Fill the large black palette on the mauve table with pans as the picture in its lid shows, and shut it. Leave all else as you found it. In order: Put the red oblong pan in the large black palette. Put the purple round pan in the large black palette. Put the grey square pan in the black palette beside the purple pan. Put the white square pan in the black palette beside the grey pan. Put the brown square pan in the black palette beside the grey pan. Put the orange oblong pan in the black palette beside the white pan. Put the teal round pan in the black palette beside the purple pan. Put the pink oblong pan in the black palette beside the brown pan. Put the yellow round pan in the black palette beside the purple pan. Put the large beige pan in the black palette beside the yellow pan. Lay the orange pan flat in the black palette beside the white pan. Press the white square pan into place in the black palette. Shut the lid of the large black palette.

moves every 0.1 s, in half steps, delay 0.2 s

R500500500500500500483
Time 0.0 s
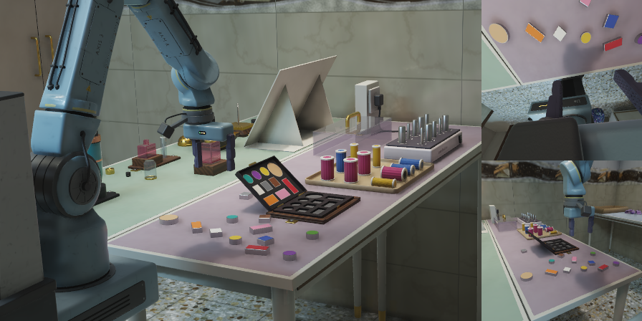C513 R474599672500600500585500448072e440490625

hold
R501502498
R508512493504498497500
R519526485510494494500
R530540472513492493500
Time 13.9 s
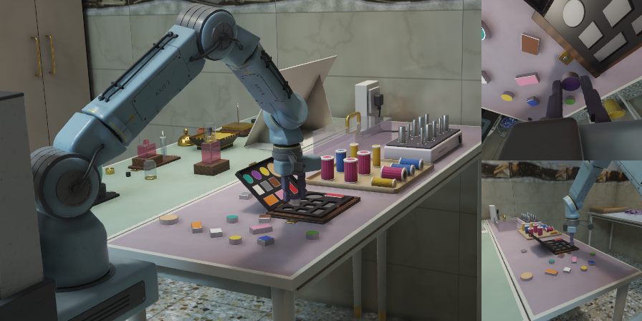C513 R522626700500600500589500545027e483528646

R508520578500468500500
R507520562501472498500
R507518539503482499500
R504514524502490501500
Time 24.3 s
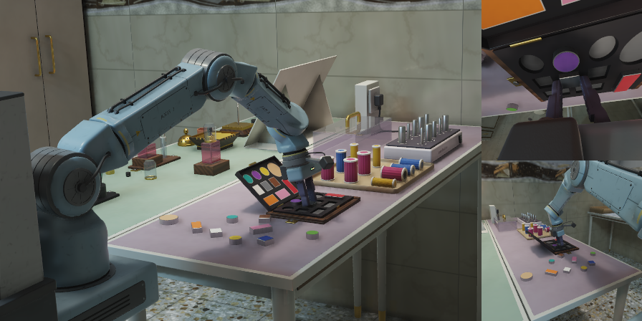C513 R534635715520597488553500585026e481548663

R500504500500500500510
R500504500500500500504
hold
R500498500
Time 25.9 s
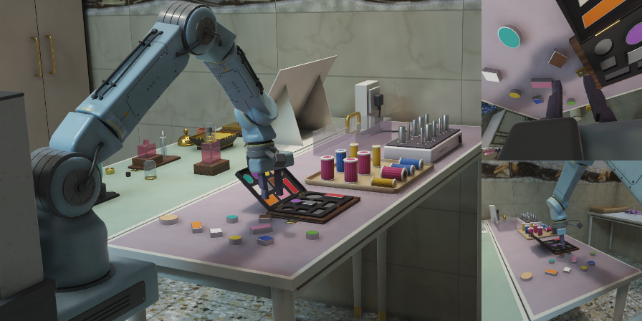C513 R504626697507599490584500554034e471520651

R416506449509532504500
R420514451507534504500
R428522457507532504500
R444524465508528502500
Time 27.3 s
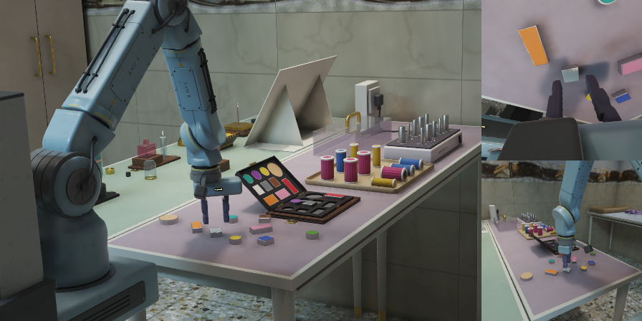C513 R475633679500600500599500515034e460509647

R500524500
R500520500
R500516500
R502510501
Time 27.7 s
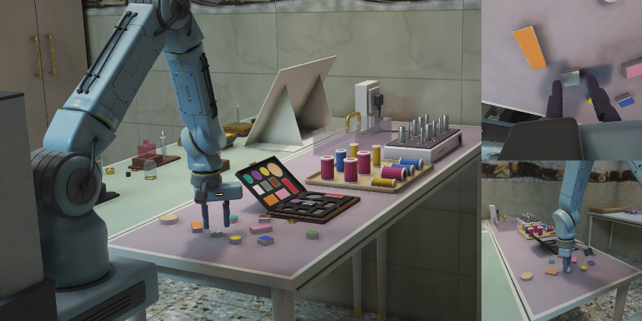C513 R475637679500600500599500514034e461512649

hold
hold
R501500498500500500489
hold
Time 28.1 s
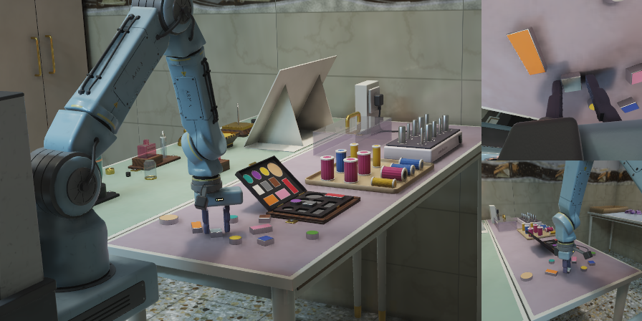C513 R476638679500600500599500514034e462512650

hold
R498500499500500500494
hold
hold
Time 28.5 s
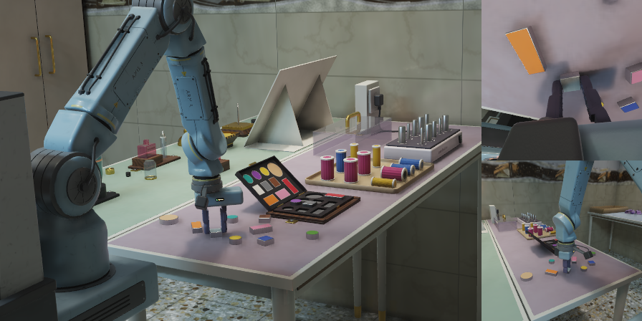C513 R476639679500600500599500514026e462512650

R502498501
R501486503
R506472505500504500500
R521458513500512500500
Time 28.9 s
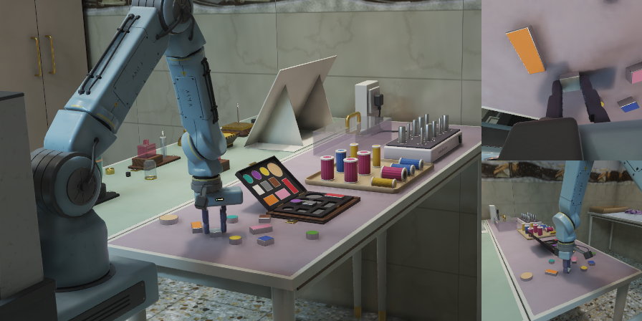C513 R476637679500600500599500514026e461512649

R538450523500522500500
R559458538500528500500
R578472550500530500500
R589488555500530500500
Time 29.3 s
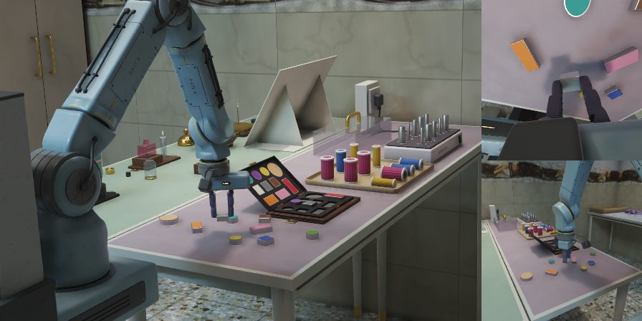C513 R484628685500600500600500499026e461509646

R592496557500530500500
R594500558500530500500
R592504557500532500500
R589510555501532498500
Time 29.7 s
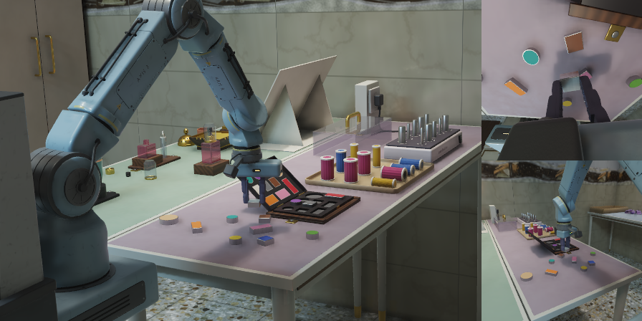C513 R503626697499600500597500476026e469518651

R583516553501530498500
R570520544501528498500
R555522534500524500500
R535516524500516500500
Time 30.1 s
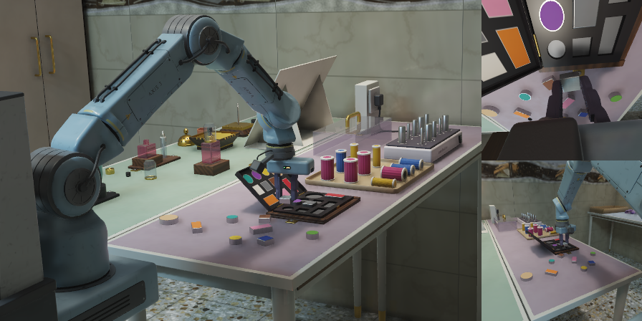C513 R521629708500600500589500455026e476533658

R521512515501508498500
R511506505501504498500
hold
hold
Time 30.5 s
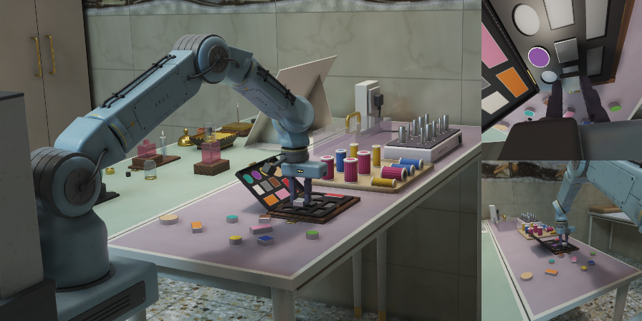C513 R527632712500600500585500447026e478540661

hold
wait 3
R500508500
R501514498
R501516498
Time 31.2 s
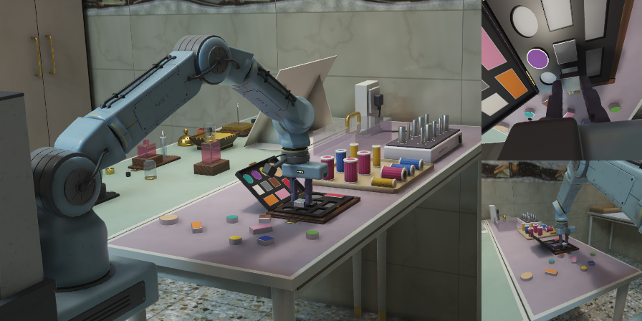C513 R527633712500600500585500447026e479540661

R500512500
R500512500
R500510500
hold
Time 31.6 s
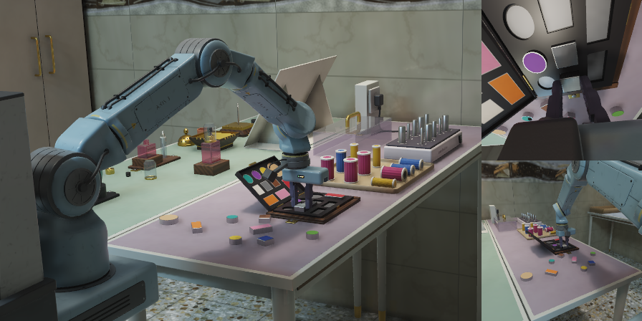C513 R527636711500600500585500447026e479542661

hold
R500502500500500500510
R500502500500500500504
hold
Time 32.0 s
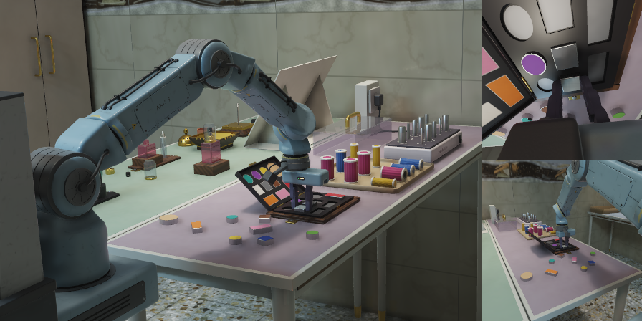C513 R527636711500600500585500447032e479542661

hold
R500494500
R497484501500498500500
R490472497503492499500
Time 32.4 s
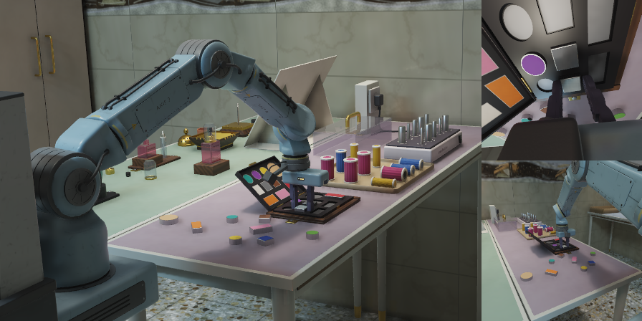C513 R527636711500600500585500447030e479542661

R478464491505484498500
R464466487506478496500
R448478483506472496500
R438494480505470498500
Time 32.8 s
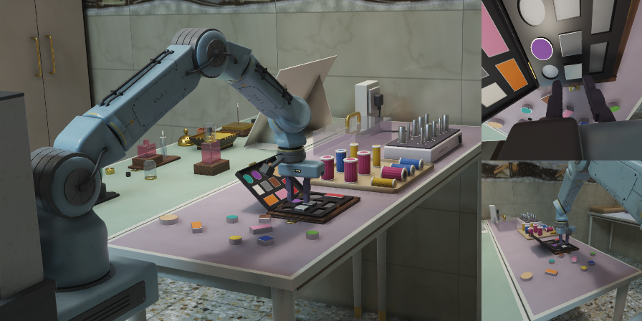C513 R521629709502600504591500459030e476533657

R435506479507472499500
R443514480508474497504
R454518484508474497500
R465516489504480500500
